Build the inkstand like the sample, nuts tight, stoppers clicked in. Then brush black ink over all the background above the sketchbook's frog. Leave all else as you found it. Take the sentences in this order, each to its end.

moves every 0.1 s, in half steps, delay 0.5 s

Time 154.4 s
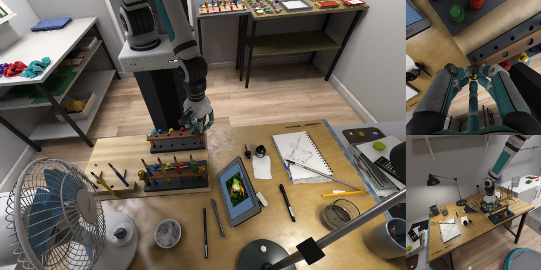C550 R493634376500600500477500597019t500482646i517495646m510514646r490514646l484494646e458492430

R498502501498606499500i500501501
R498502501500606500500l500501501
R498502501500606500500m499500500
R498504501498606499500
R499504502498606499500r500499500
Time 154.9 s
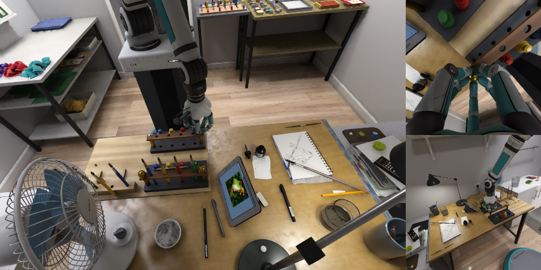C550 R492635376499600500516500599019t500482646i517494646m511514646r490514646l484494646e458493429

R499502502500606500500m498500500l500500499
R498502501500606500500t500501500i499501499
R498504501500606500500m498501500r500499499
R499502502500606500500
R499502502500606500500
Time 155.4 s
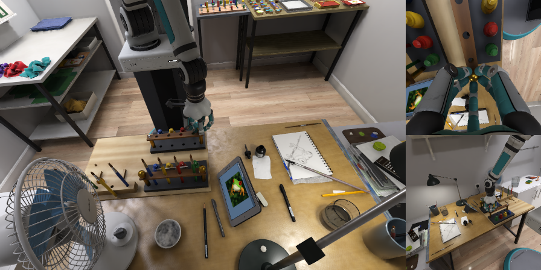C550 R492635376500600500591500540020t500482647i517494647m511514647r490515647l483495647e458493429

R498502501498606499500i499502500r500498500
R498502501498606499500
R499502502500606500500
R500502500500606500500r501499499l501501500
R498502499500606500500
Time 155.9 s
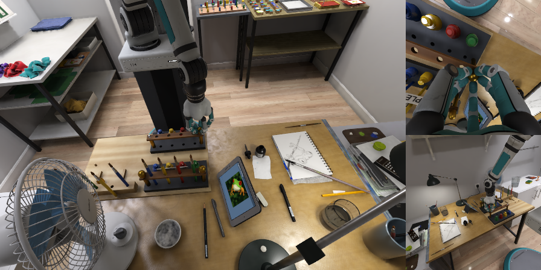C550 R492635376500600500584501445020t500482647i517494647m510514647r489515647l483494647e458493429

R498502501500606500500i500502499m499500500r502499499l502501499
R499502502498606499500l502501499
R499502502498606499500
R498502499500606500500r502498499
R498502499500606500500m499499500
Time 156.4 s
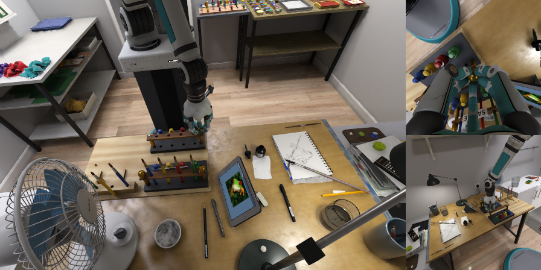C550 R492635376500600500500500400020t500482647i516494647m510515647r489514647l482494647e458493429

R499502502498606499500i499501500
R499502502498606499500l502501499
R498502499500606500500t500501499i499500500m499499499r503498499l503500499
R498502499500606500500
R499502502500606500500r503497499
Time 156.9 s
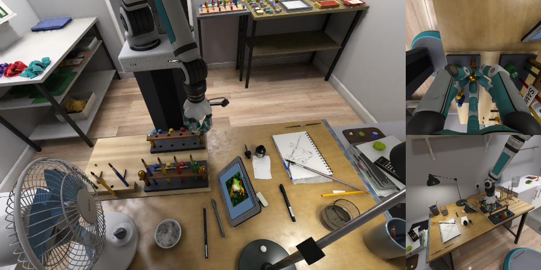C550 R492635376499600500416500445020t500482647i517495646m510515647r489515647l483495647e458493429

R499502502498600499500
R498502499498562499500m498498499
R498502499500522500500t500501500
Rr502496498
Rm498498499
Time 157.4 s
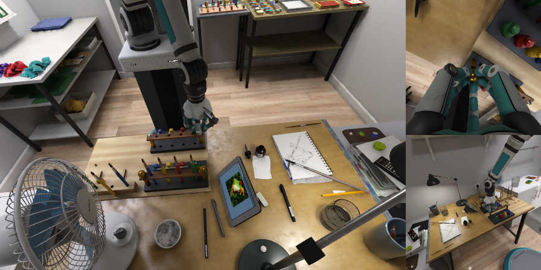C550 R492636376499600500409499541020t500483646i517495647m511515647r490515647l483495647e458493429

R499500502
R499492502
R498484499499494498500i498500499
R498486499499458498500r501496498l502500500
R499492502500418500500t500499500i500499500l499500500
R499498504500400500500i501500500m501501500r499501500
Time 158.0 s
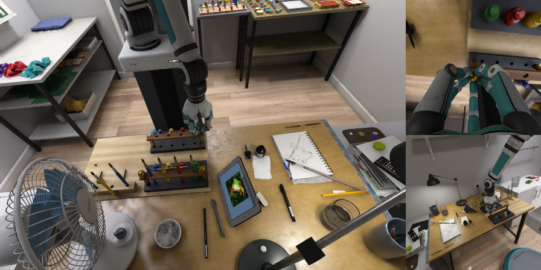C550 R492636376499600501430499571020t500483647i517495647m511515647r490515647l483495646e458493429

R497500503500398500500r499503501
R498498501500398500500
R498498501500396500500r499502501
R498498501500396500500
R497500503500396500500
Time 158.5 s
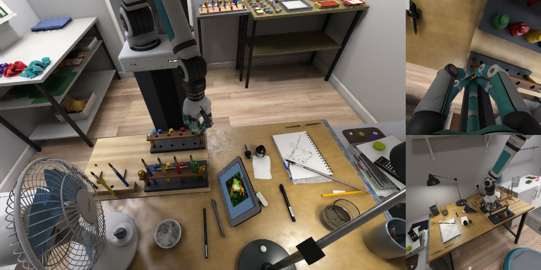C550 R493633376500600500411500545015t500483646i516495646m509513646r491511645l485495646e458492430

R499500504500396500500
R499498502500398500500
R498498501500398500500
R496498501502396501500
R498498501502396501500
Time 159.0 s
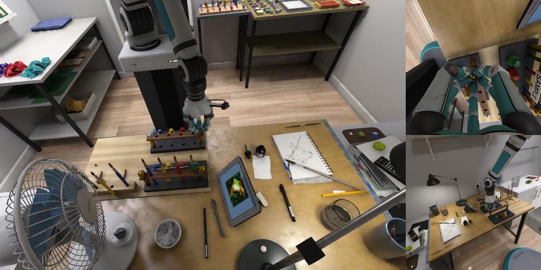C550 R493633376500600500414500450019t500482646i517495646m510514646r490514646l484495646e458492430

R498500501501396498500
R498500501501396498500
R498498501500398500500
R499498502500398500500
R499498502500396500500
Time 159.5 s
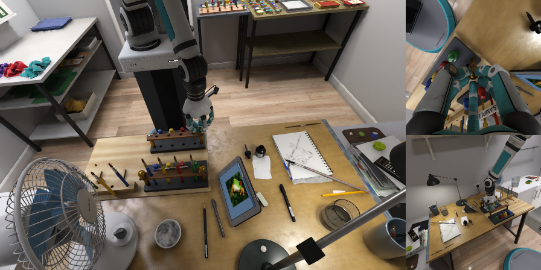C550 R492634376499600500495500400019t500482646i517495646m510514646r490514646l484495646e458492430

R498498501500396500500
R498498501500396500500
R498498501500396500500
R498498501500398500500
R498500501501398498500
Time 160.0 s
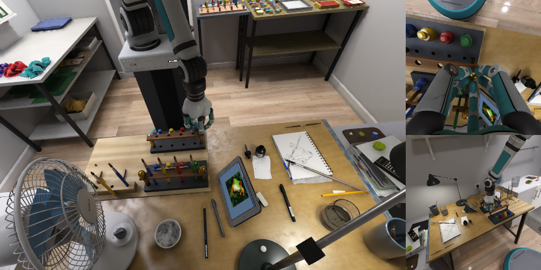C550 R492634376500600500581500441019t500482646i517495646m510514646r490514646l484495646e458492430

R498500501501396498500
R499498502500396500500
R499498502498396499500
R499498502498398499500
R498498501500398500500
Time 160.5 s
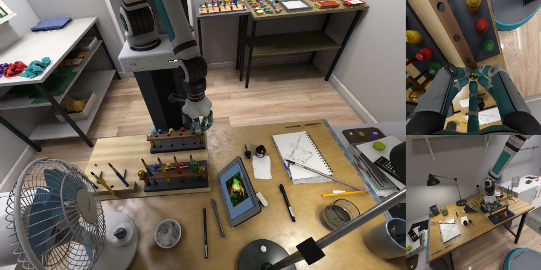C550 R492634376499600500593500536019t500482646i517495646m510514646r490514646l484495646e458492430

R498498501500396500500
R498504501500424500500
R498510501500468500500
R498508501500520500500
R498504501500570500500
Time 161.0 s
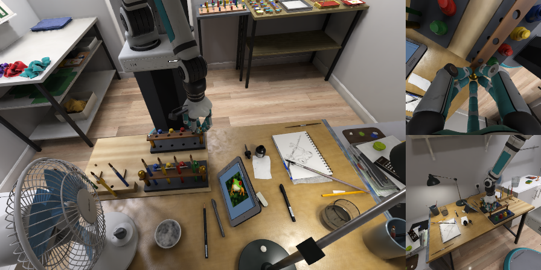C550 R493634376500600500521500598019t500482646i517495646m510514646r490514646l484495646e458492430

R498504501500598500500i500500501m500500501l499500501
R498502501498606499500
R498502501498606499500m499500501l500499501
R499502502500606500500
R498502501500606500500
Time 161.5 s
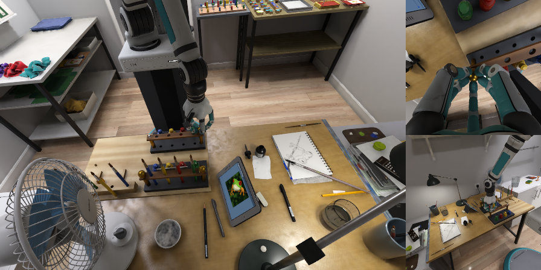C550 R492635376499600500475500597019t500482646i517495646m511514646r490514646l484495646e458493429

R498504501500606500500t500501500
R498502501500606500500
R498502501500606500500
R499504502498606499500t500501500i499501499r499499500
R499502502498606499500m498500499
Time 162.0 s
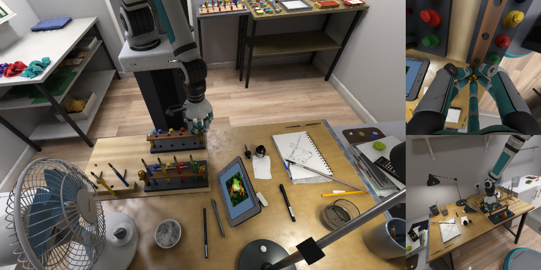C550 R492635376500600500564500576020t500482646i517494647m511514647r490515646l483495647e458493429

R498502501500606500500l501500499
R498502501500606500500
R499502502500606500500
R499502502500606500500i499502500
R498502501500606500500
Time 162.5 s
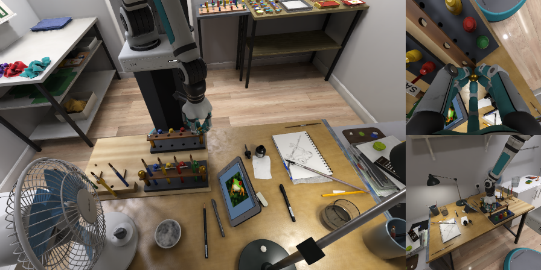C550 R492636376500600500599500488020t500482647i517494647m511514647r490515647l483494647e458493429

R498502501500606500500
R499502502500606500500r501499500l502501499
R499502502498606499500
R498502501498606499500t500501499i499501499
R498502501500606500500
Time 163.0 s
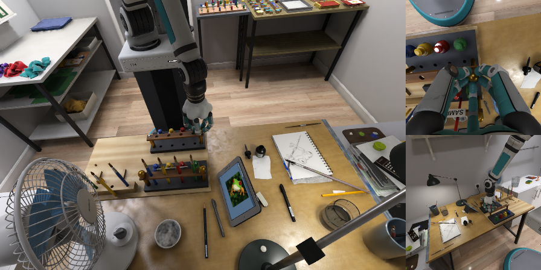C550 R492636376500600500544500410020t500482647i517494647m510514646r489514647l483494647e458493429

R499502502500606500500m499499500
R499502502500606500500
R498502501500606500500r502498500
R498502501498606499500t500501500l503500500
R499502502498606499500
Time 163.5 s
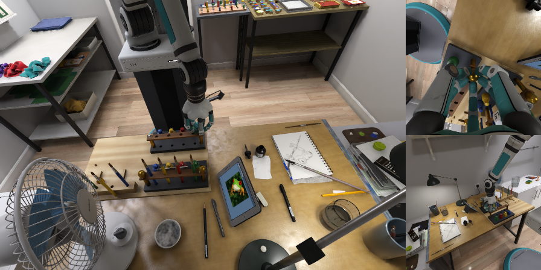C550 R492636376500600500449500414020t500482647i516495647m510515647r489514647l483494647e458493429

R499502502500606500500l503501499
R498504499500608500500r501498499
R498504499498594499500m498498499
R499502502498554499500r501498498
Ri499501500r501497498l503500499
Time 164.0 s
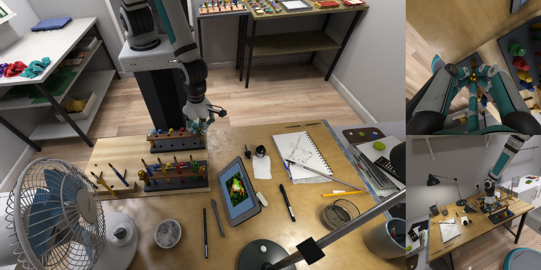C550 R492636376499600500400500496020t500482646i517495646m510515647r489515647l483495647e458493429

hold
hold
R498498501500500500500
Ri498501499m498498498
Rl502500498
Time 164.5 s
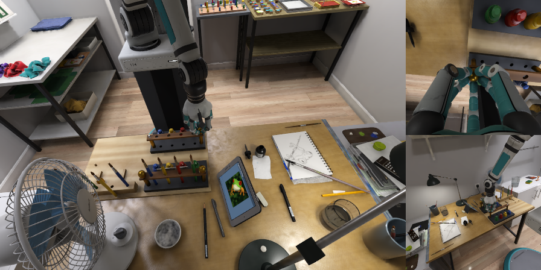C550 R492636376500600500429500571019t500483647i517495647m511515647r490515647l483495647e459493429

Rm497498498
R498498501500500500500
Rr501497498
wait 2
Rt500499499i499500499m499498499r500498499l501499500
Rt500495499i503499499m501502499r498501499l497498500
Rt500492499i506498499m503504499r496504499l494497500
Rt500494500i506498499m503505499l493498500
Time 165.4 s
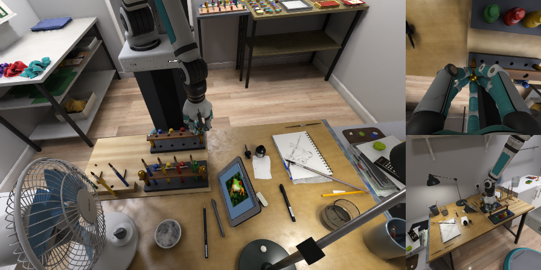C550 R492636376499600500430499571019t500483647i517495647m510515646r490514646l484495646e458493429

Rt500497501i504499501m503504501r497504501l495499501
Rt500500501r499503501l498500501
R499498502500498500500r500502501
R499498502501468498500
R498500501501426498500
R498500501501404498500
R499498502500398500500
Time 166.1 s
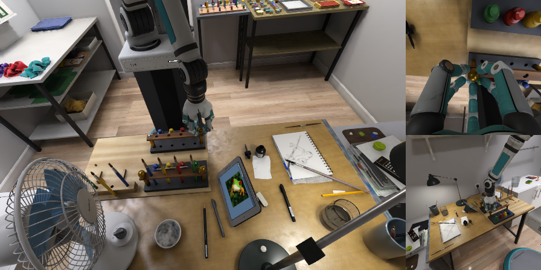C550 R492636376499600500430499571031t500475646i523493646m513519646r486518646l477492646e458493429

R499498502498396499500
R499498502500396500500
R498498501500396500500
R498498501501394498500
R497498503501394498500
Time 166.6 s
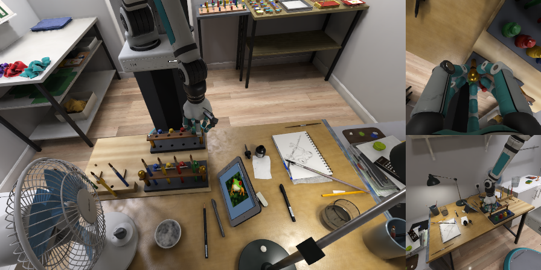C550 R492636376500600501402500522032t500476647i523493647m514520646r486519646l477492647e458493429

R497498503500396500500
R498498501500396500500
R498498501500396500500
R498498501500396500500
R498500501500396500500
